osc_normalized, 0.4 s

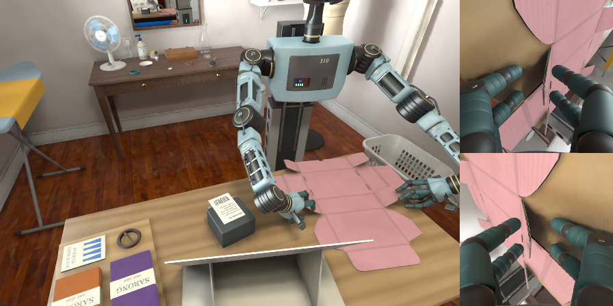R 530 -117 813, -36 66 -66, 10 -67 -73, 34, tips 19 -25 132, 19 24 131, -19 25 131, -19 -25 131. L 518 253 813, -31 -69 -65, -6 -67 74, 34, tips 18 26 131, 19 -24 131, -19 -25 131, -19 25 131. Base. Camera 1134 -413 1520, -80 6 -60, 9 100 -2

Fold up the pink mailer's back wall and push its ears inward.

[-0.115, 0.214, -0.002, 0.000, 0.000, 0.000, 0.37, 0.000, 0.012, 0.000, 0.000, -0.013, 0.000, 0.000, 0.000, 0.000, 0.000, 0.015, 0.002, -0.098, -0.208, 0.001, 0.005, -0.001, -0.001, 0.37, 0.000, -0.015, 0.000, 0.000, 0.009, 0.001, 0.000, 0.015, 0.000, 0.000, -0.013, 0.001, 0.000, 0.000, 0.000]
